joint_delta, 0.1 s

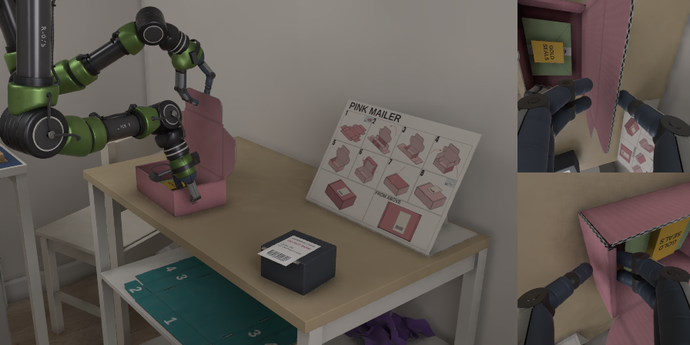R joints -17 -16 104 -22 -79 -59, 421 -119 858, 35 38 -86, 0 91 41, 24, tips 0 -21 145, 12 20 146, -12 20 146. L joints -36 5 116 -30 -73 -149, 524 -4 1080, 28 0 -96, 96 0 28, 25, tips 0 22 145, 12 -21 147, -12 -21 147. Torso joints 756. Base. Camera -299 -1475 1481, 53 77 -35, 82 -57 0

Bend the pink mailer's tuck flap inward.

R500500500500499500496t500503500i500496500m500497500 L500500500500500500496t500497500i500504500m500505500 B500500500
